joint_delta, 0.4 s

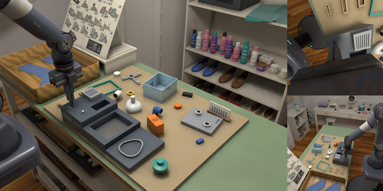R joints -5 22 118 0 41 -84, 362 27 123, 0 0 -100, 100 -1 0, 1. Torso joints 538. Base. Camera -80 -790 716, 59 58 -56, 69 -72 -2

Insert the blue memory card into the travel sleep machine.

R504505502496493498499
